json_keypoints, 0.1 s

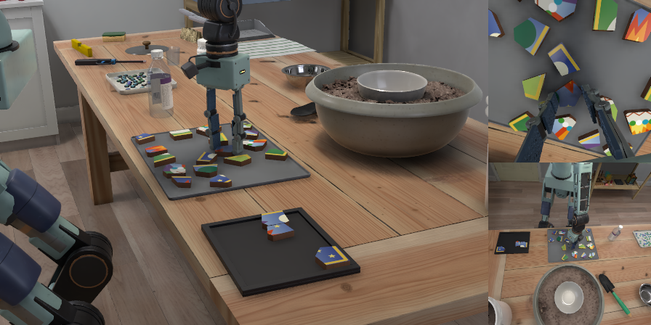R 458 162 32, 0 0 -100, -75 66 0, 45. Base. Camera 359 -1178 510, 9 93 -37, 99 -11 -3
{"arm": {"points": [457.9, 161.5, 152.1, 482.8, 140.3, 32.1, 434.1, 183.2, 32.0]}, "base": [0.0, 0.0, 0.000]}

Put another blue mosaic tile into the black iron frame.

{"arm": {"points": [457.8, 161.5, 159.1, 479.9, 142.8, 39.1, 437.0, 180.7, 39.0]}}
